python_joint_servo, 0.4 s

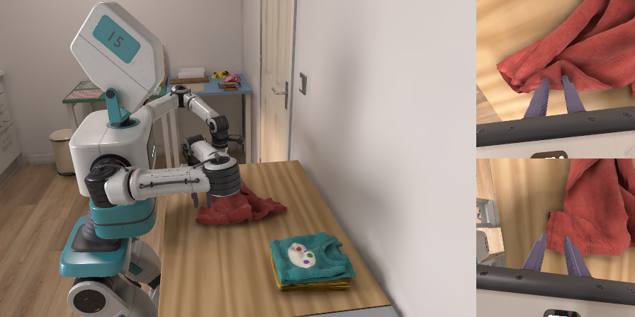R joints 99 18 -96 124 -91 72 29, 296 28 68, 4 20 -98, 98 -21 0, 36. L joints 99 56 -104 122 -93 86 53, 387 251 37, 2 8 -100, -21 -97 -9, 28. Torso joints 270. Base. Camera 290 -1136 795, 11 90 -43, 99 -13 -2
right.servo_j([1.724, 0.310, -1.675, 2.169, -1.580, 1.256, 0.510])
right.gripper.move(0.036)
left.servo_j([1.722, 0.984, -1.815, 2.122, -1.616, 1.493, 0.920])
left.gripper.move(0.028)
torso.move(0.270)
base.move(0.000, 0.000, 0.000)

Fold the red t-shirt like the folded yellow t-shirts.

left.gripper.move(0.023)
